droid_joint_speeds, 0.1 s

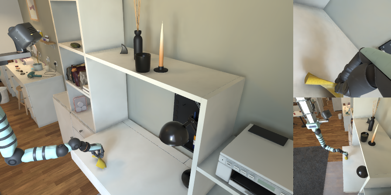R joints 28 -3 99 -24 -48 -10, 463 -141 68, 18 -16 -97, 98 8 17, 0, tips 14 37 126, 21 49 125, 5 48 125, -11 47 122, -28 48 110. Torso joints 342. Base. Camera -12 -1134 1056, 61 65 -45, 73 -68 0

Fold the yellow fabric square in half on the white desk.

[-0.02, -0.01, -0.01, 0.02, 0.07, -0.11, 1.00, 0.000, 0.000, 0.000, 0.000, 0.000, 0.000, 0.000, 0.000, 0.000, 0.000, 0.000, 0.000, 0.000, 0.000, 0.000, 0.000, 0.000, 0.000, 0.00]
